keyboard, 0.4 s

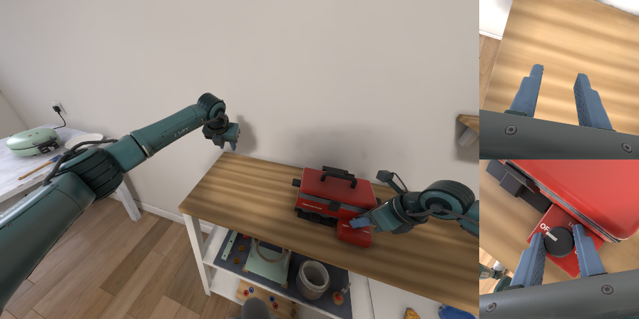R 346 447 320, -23 89 41, 88 1 47, 31. L -44 348 572, 15 87 48, 96 -2 -28, 36. Base. Head 4 36. Camera 524, 0 58 81, 100 0 0

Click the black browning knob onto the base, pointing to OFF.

R> d3 f5 s2 q1 l1 x31
